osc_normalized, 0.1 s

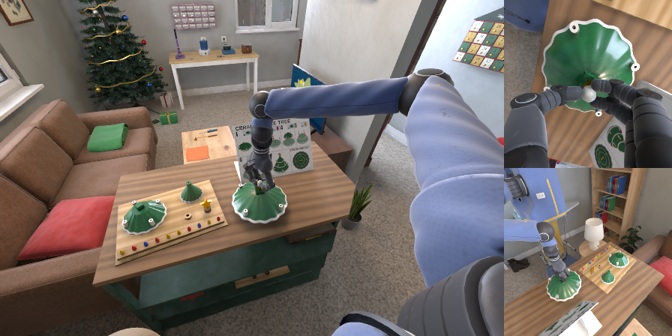R 714 -316 144, -1 0 -100, 97 24 -1, 10, tips 0 -19 159, 15 14 160, -15 14 159. Camera 135 -40 789, 70 -29 -65, -38 -92 0

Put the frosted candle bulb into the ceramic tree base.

[-0.001, 0.001, -0.002, -0.001, -0.008, -0.255, 1.00, 0.000, 0.000, 0.000, 0.000, 0.000, 0.000, 0.000, 0.000, 0.000]
